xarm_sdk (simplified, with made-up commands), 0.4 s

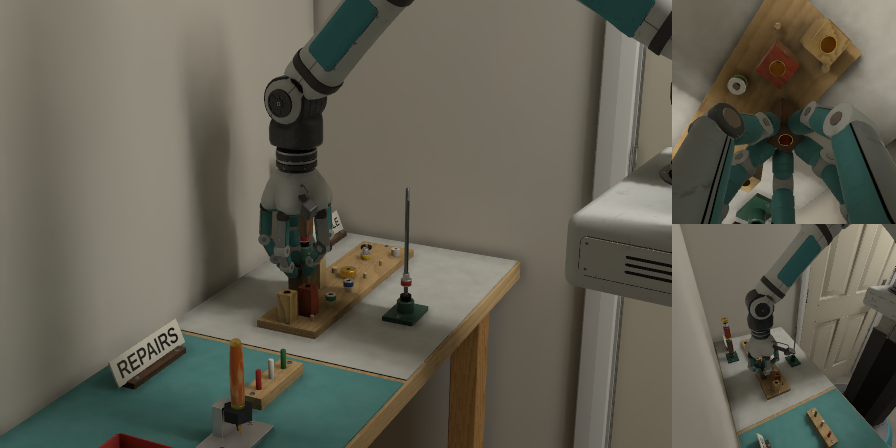R 663 -5 69, 0 0 -100, 99 -16 0, 18, tips 0 -19 146, 19 -6 146, 10 13 146, -10 12 146, -15 -4 146. Camera -236 1257 683, 52 -79 -34, -84 -55 0
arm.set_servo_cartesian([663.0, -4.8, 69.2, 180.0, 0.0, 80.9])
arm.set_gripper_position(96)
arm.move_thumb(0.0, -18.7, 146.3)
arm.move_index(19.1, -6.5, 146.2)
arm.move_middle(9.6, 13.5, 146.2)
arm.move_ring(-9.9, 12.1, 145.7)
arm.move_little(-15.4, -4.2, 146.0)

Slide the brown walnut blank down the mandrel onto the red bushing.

arm.set_servo_cartesian([662.0, -5.7, 107.5, 179.9, 0.0, 80.9])
arm.set_gripper_position(10)
arm.move_thumb(0.0, -4.4, 138.7)
arm.move_index(-1.2, 0.2, 134.6)
arm.move_middle(-0.9, -2.1, 135.2)
arm.move_ring(2.7, -2.6, 135.3)
arm.move_little(2.6, -0.2, 136.0)
